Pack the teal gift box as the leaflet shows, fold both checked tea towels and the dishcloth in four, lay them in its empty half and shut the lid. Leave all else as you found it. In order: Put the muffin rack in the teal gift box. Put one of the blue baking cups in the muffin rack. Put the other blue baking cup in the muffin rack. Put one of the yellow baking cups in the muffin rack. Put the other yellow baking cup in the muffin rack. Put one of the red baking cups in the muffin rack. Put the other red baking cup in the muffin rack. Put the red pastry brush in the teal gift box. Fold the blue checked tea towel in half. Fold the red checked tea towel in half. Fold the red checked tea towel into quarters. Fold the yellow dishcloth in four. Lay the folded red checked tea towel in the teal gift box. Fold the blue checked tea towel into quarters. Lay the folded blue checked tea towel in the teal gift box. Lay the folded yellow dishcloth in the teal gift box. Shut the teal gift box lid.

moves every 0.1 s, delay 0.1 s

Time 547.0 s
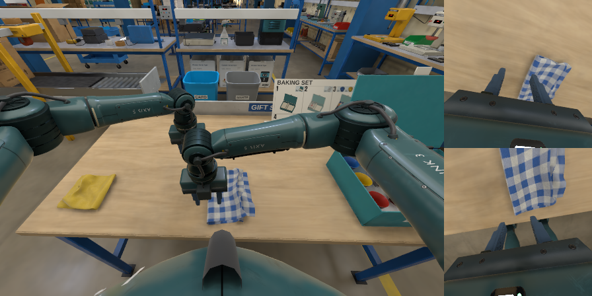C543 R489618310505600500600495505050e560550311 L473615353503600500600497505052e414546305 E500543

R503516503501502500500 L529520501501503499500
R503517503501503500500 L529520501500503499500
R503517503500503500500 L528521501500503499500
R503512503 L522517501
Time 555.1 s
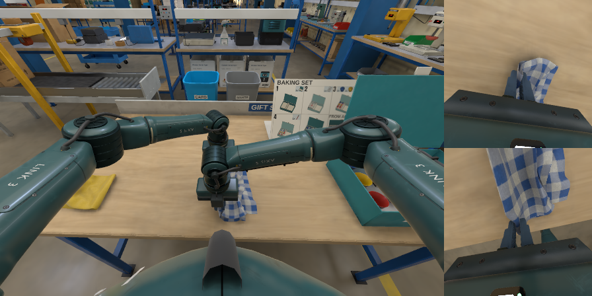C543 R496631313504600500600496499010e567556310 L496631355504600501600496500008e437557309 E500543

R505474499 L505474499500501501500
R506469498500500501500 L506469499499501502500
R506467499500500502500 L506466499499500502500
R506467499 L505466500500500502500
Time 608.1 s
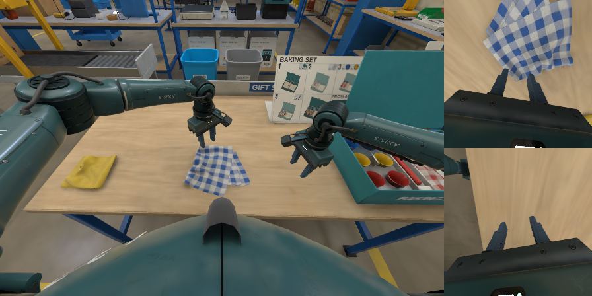C549 R563622327500600500468500595047e619559277 L484620355500600500425500433040e427547309 E500549

L508500493500517500500
L508500492500517500500
L509500492500518500500
L509500492500517500500
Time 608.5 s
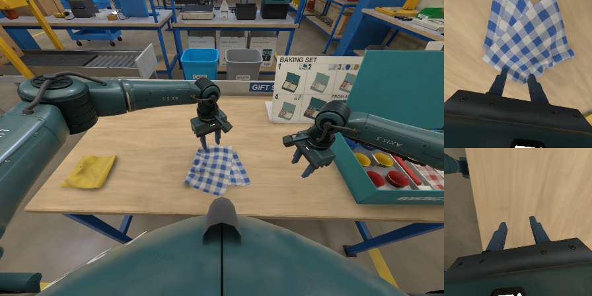C549 R563622327500600500468500595047e619559277 L488620351500600500409500458043e429547309 E500549

L509500492500517499500
L509500491500517499500
L509500491500517500500
L509500492500517500503
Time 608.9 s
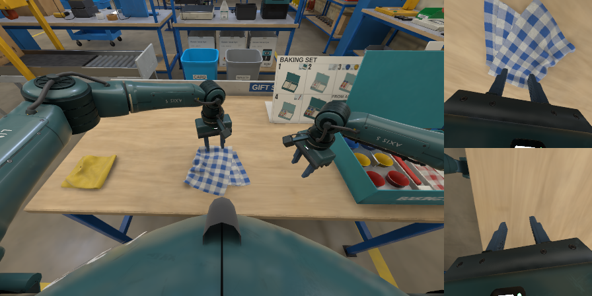C549 R563622327500600500468500595047e619559277 L491620348500600500402500480043e429547309 E500549

L509500492501517500500
L509501492501517500500
L509500492500517500500
L509500492500517500500
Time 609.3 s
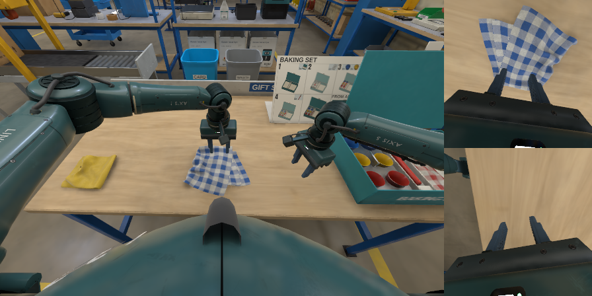C549 R563622327500600500468500595047e619559277 L495620345500600500400500506046e431547310 E500549

L508500492500517500500e503497500
L507501492500517500500e503497500
L508502492500517500500e504499500
R500500500 L508503492500518500500
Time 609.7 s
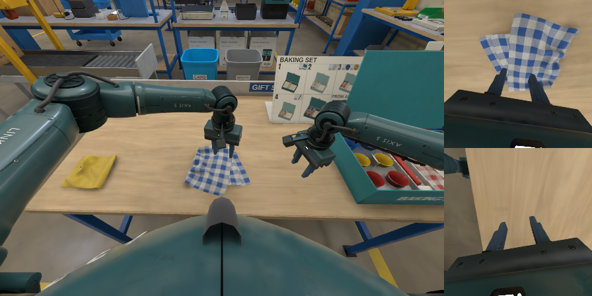C549 R563622327500600500468500595047e619559277 L499621341500600500405500532046e433546310 E500549

L508503492500517500500
L508503492500517500500
L508504492500517499500
L508505492500517499500
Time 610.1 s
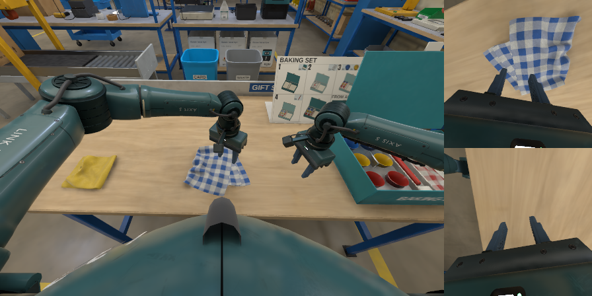C549 R563622327500600500468500595047e619559277 L502622338500600500417500556046e436547310 E500549

L507505492500517500500
L507505492500517500500
L507506492500517500500
L508506492500517500500
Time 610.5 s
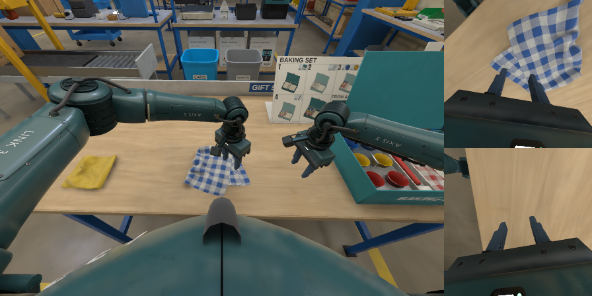C549 R563622327500600500468500595047e619559277 L506625334500600500437500578046e438549310 E500549

L508506492500517500500
L507506493500517500500
L507507492500518500500
L508507492501517499500
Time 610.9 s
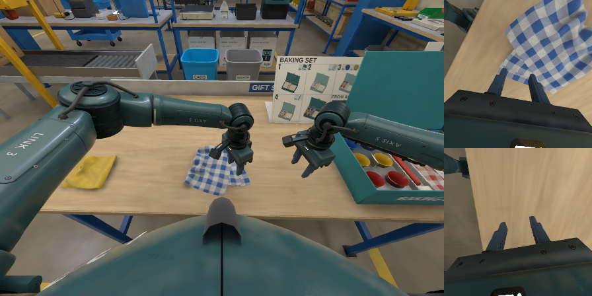C549 R563622327500600500468500595047e619559277 L509627331500600500457500590046e440550310 E500549

L506506494500513499500
L503504496500509500500
hold
L501500499
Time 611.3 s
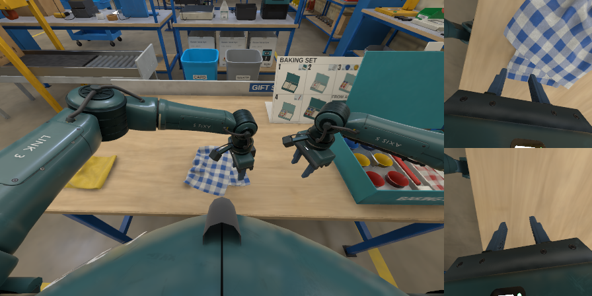C549 R563622327500600500468500595047e619559277 L512629328500600500476500597046e442552310 E500549

L500500500500500500500
hold
L500500501
L499503502
L499506504
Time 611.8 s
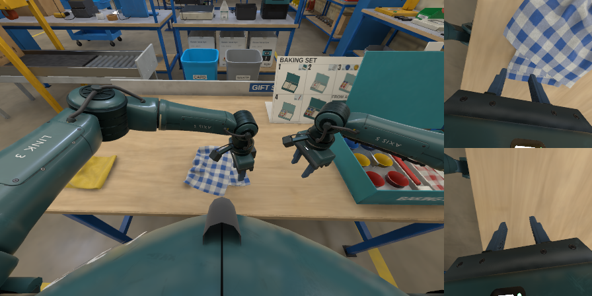C549 R563622327500600500468500595047e619559277 L512630328500600500477500597046e442552310 E500549

L498509505
L498511505
L498513504
L499513503
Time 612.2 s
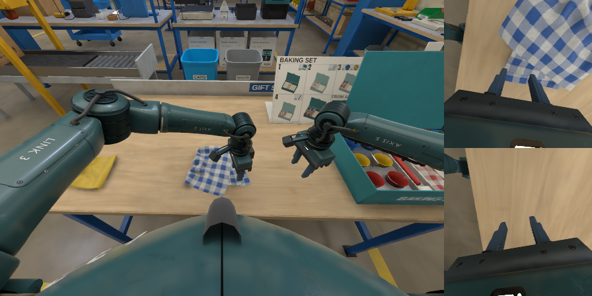C549 R563622327500600500468500595047e619559277 L511634330500600500477500597046e443555309 E500549

L500514501
L500514500
L500511500
L500507500
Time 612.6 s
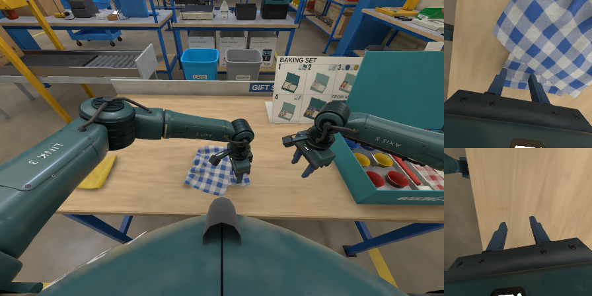C549 R563622327500600500468500595047e619559277 L511639331500600500477500597046e444557309 E500549

L500503500
hold
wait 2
L500501500
L500502500
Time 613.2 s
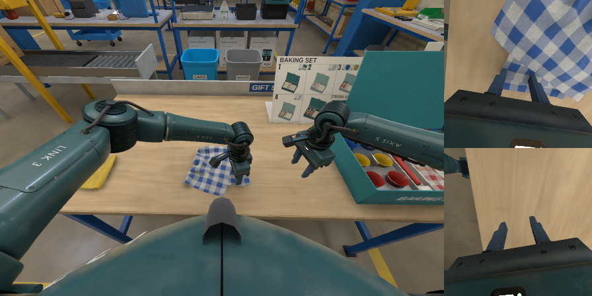C549 R563622327500600500468500595047e619559277 L511641331500600500477500597046e444558309 E500549

L500503500
L500504500
hold
hold
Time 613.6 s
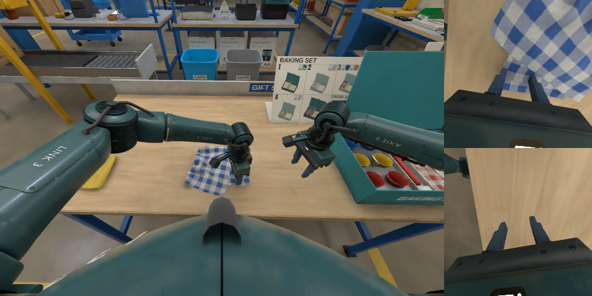C549 R563622327500600500468500595047e619560277 L511642331500600500477500597046e445559309 E500549

L499504500500500500495
L499503501
L499503502500500500490
L499503503500500500490
L499503504500500500490
hold
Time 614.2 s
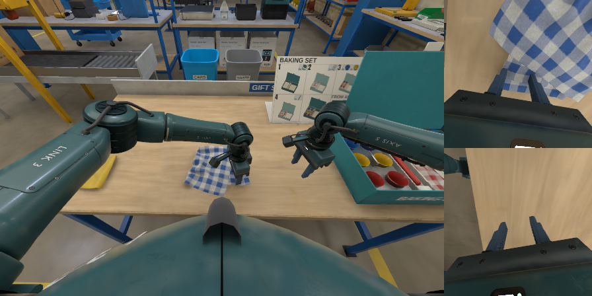C549 R563622327500600500468500595047e619560277 L511642332500600500477500597046e444559309 E500549

L499503503500500500490
L499504502500500500490
L498503503
L499503502499500500497
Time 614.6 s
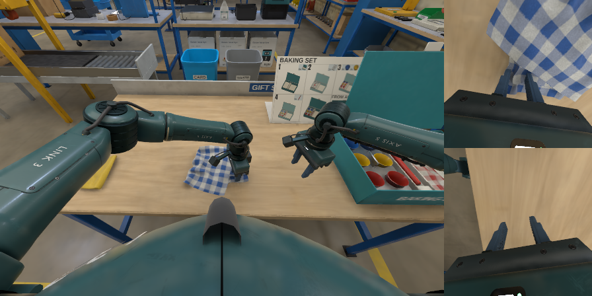C549 R563622327500600500468500595047e619560277 L510642333500600500477500597027e445559309 E500549

L499504503500500500493
L499503503
L498503502500500500496
L498504503
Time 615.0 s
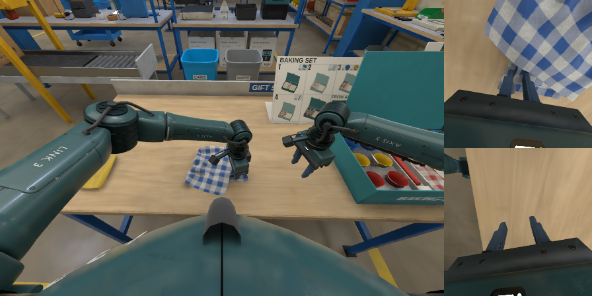C549 R563622327500600500468500595047e619559277 L510642334500600500477500597017e445559309 E500549

L499504503500500501495
L499503503
L499503502500500500496
L498504503
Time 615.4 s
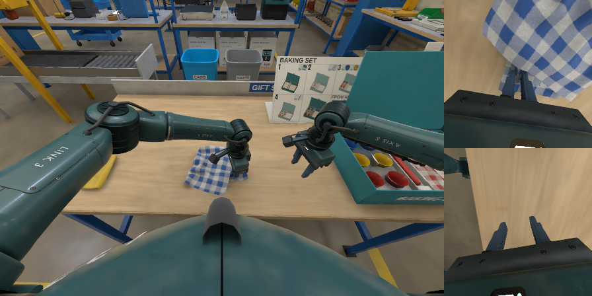C549 R563622327500600500468500595047e619559277 L510642335500600500477500597010e445559309 E500549

L498504503500500500496
hold
L499504502
hold
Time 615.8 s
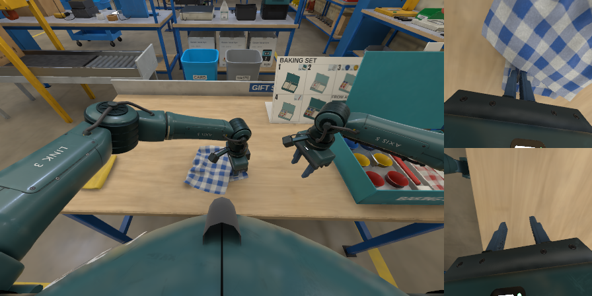C549 R563622327500600500468500595047e619560277 L510641336500600500477500597008e445559309 E500549

hold
L499503501
hold
L499504501
hold
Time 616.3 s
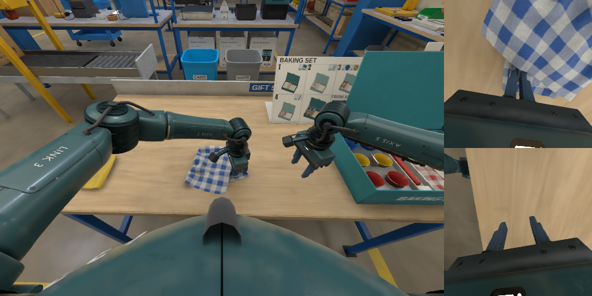C549 R563622327500600500468500595047e619560277 L510641336500600500477500597007e445559309 E500549

hold
hold
L499503500
hold
hold
L499504500
hold
hold
hold
hold
hold
hold
L499503500
hold
hold
L499504500
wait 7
L499503500
hold
L499504501
hold
hold
hold
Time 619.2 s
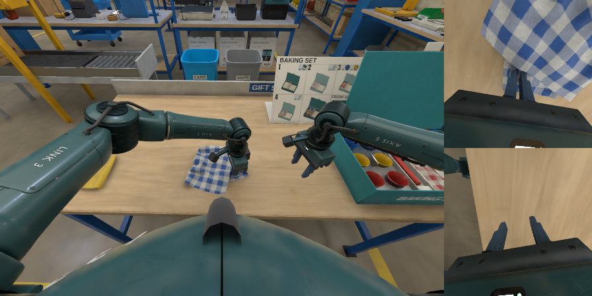C549 R563622327500600500468500595047e619559277 L510641336500600500477500597007e445559309 E500549

L499503500
hold
L499504500
hold
hold
hold
hold
hold
hold
hold
L499503500
hold
L499504500
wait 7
L500500500500500500508
hold
hold
hold
